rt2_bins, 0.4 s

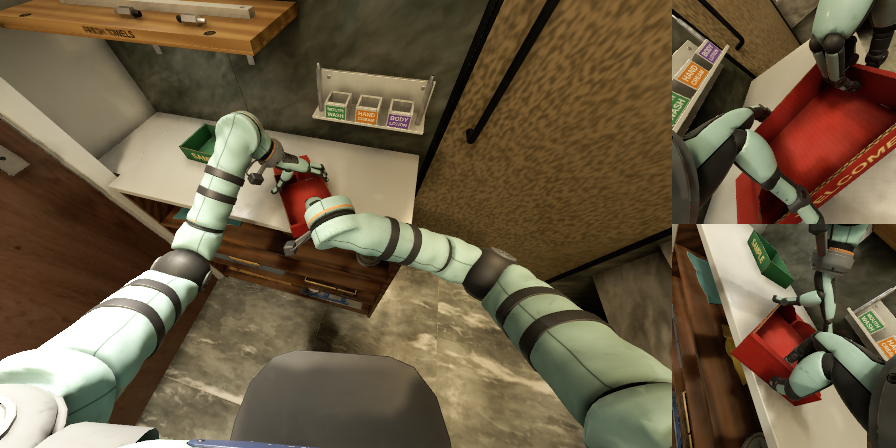R 467 76 829, 10 3 -99, 93 35 10, 3, tips 13 30 103, 14 50 102, 5 41 57. L 577 130 832, -2 3 -100, -41 91 4, 81, tips 13 30 90, 18 -110 89, 4 -109 93. Base. Camera 177 5 1284, 54 4 -84, 6 -100 -1

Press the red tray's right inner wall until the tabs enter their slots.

0 128 128 125 128 125 128 243 128 129 130 127 136 130 128 124 132 128 128 128 128 128 128 0 128 128 128 128 128 128 128 128 128 128 128 128
